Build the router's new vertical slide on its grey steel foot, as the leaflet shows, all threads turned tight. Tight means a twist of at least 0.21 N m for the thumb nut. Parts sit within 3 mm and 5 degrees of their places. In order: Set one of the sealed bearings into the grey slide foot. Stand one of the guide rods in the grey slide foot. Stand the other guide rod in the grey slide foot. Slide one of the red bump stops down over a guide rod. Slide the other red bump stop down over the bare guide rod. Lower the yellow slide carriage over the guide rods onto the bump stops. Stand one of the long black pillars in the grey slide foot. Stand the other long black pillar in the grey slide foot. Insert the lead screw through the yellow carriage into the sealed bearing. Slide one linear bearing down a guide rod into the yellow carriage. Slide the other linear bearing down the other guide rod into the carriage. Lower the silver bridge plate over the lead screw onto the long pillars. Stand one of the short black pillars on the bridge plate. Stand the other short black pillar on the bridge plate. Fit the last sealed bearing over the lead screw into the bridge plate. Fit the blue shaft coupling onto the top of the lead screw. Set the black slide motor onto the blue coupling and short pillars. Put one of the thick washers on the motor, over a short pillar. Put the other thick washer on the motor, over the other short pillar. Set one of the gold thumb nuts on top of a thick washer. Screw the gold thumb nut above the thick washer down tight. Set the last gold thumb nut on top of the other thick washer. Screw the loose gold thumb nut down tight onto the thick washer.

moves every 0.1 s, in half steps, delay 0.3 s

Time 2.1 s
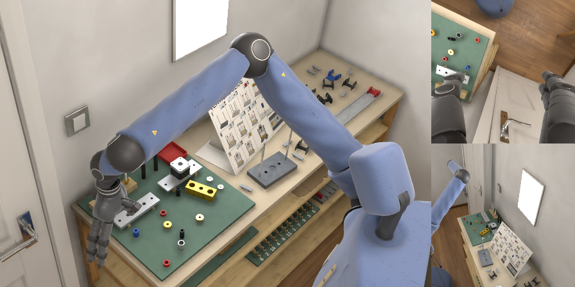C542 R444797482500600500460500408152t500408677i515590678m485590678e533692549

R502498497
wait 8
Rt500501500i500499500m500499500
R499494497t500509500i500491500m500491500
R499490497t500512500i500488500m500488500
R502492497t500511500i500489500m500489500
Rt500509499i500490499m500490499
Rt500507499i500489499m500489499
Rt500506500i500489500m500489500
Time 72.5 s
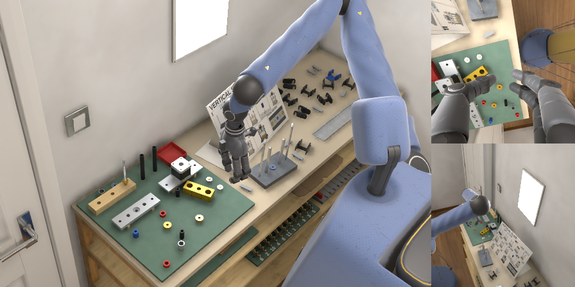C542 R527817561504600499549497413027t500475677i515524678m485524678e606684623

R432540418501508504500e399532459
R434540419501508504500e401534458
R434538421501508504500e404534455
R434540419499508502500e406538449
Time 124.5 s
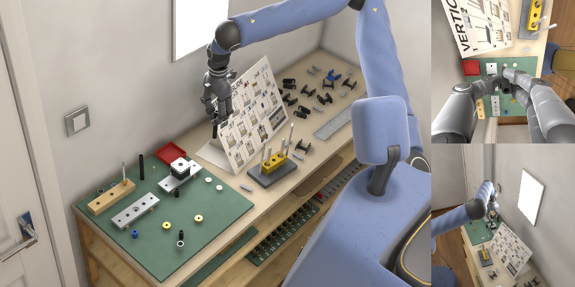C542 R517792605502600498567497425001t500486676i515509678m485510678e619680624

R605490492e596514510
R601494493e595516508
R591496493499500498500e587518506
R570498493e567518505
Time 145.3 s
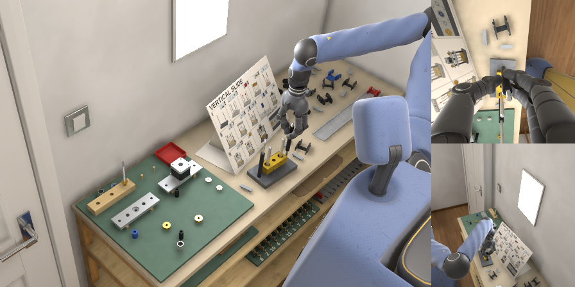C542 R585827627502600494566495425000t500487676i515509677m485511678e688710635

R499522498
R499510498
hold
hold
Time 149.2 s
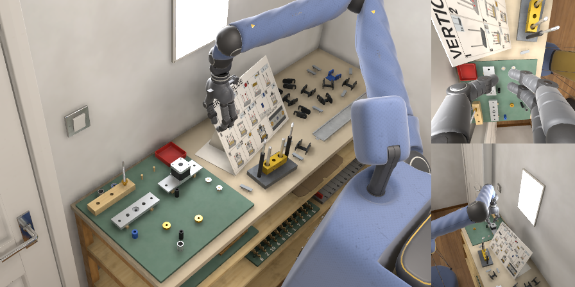C542 R514800606503600496566495425019t500479676i515520678m485520678e619684627

R399518468501498502500e401516468
R399518466e402518464
R399520466502500501500
R399518468
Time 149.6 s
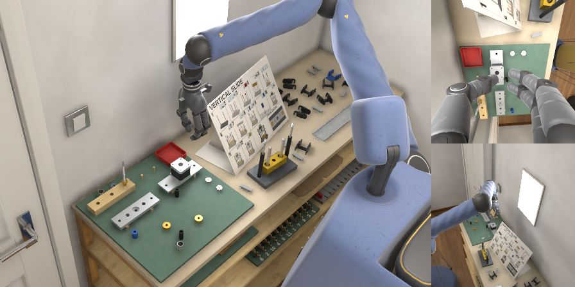C542 R492805599504600497566495425019t500479676i515520678m485520678e596686621

R397520465
R399518466
R399518466
R399518468503500503500e407528435
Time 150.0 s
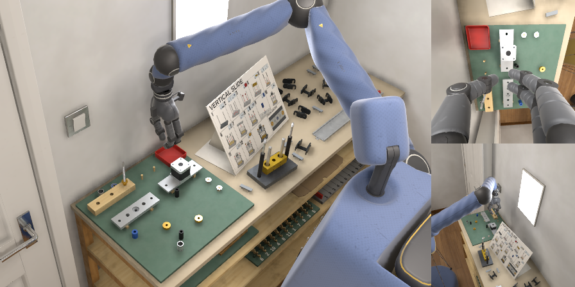C542 R470810592505600497566495425019t500479676i515520678m485520678e574690612

R403520467e408532431
R413516469
R433512479502500501500
R458506487
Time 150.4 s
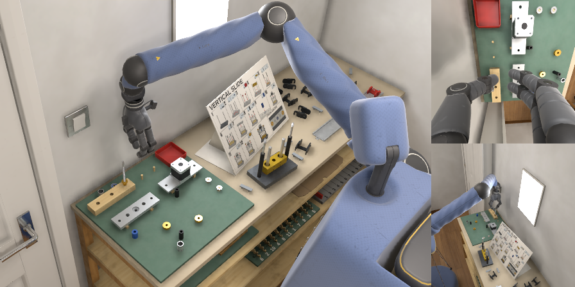C542 R448814585505600498567496426019t500479676i515520678m485520678e554696599

R479500493
hold
hold
hold
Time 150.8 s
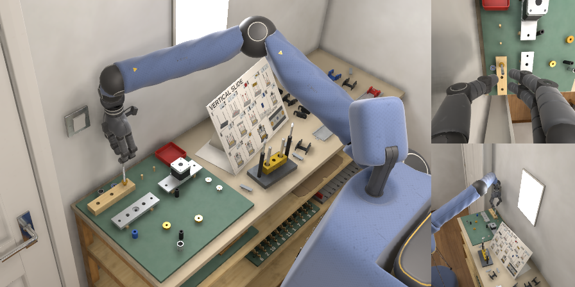C542 R435817581505600499567496426019t500479676i515520678m485520678e540701588

R501520496
R499544496501498502500
R499562496
R501566498
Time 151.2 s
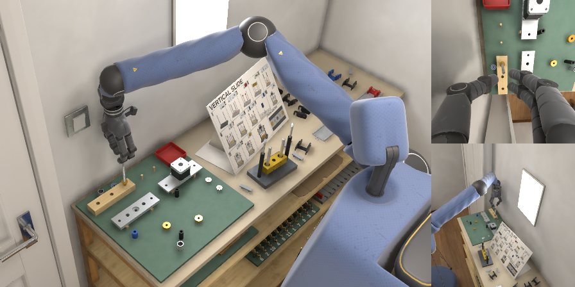C542 R435817581504600499567496426019t500479676i515520678m485520678e540702587

R501566496
R501560498
R501546496
R501530498
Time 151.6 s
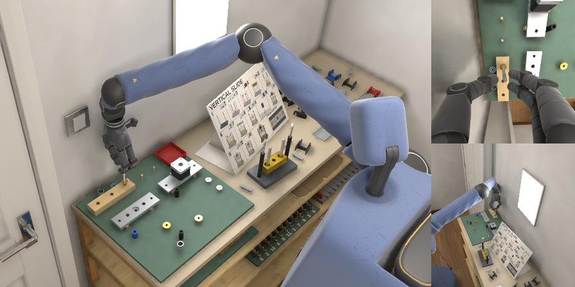C542 R435831581504600500567497426019t500479676i515520678m485520678e538709590

R501514496
hold
hold
hold
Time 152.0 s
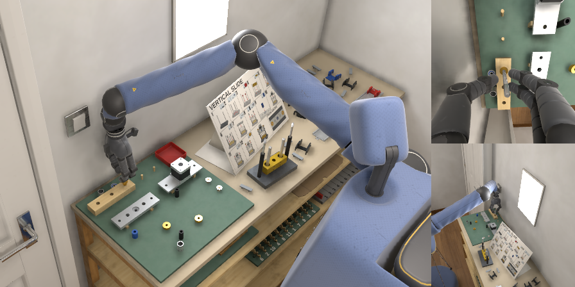C542 R435840581504600500567497426019t500479676i515520678m485520678e537715592

Rt500505500i500495500m500495500
hold
Rt500505500i500495500m500495500
Rt500505500i500494500m500495500
Rt500505500i500495500m500495500
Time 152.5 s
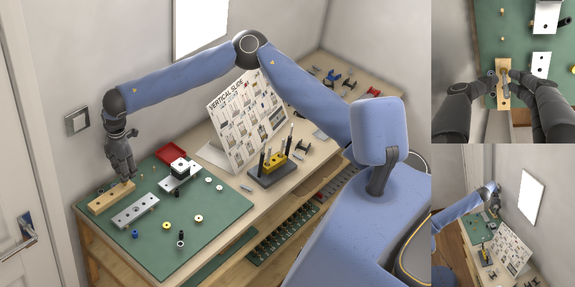C542 R435841581504600500567497426015t500481677i515518678m485518678e537716593

Rt500505500i500494500m500495500
Rt500505500i500494500m500495500
Rt500501500i500499500m500498500
Rt500503498i500497498m500498499
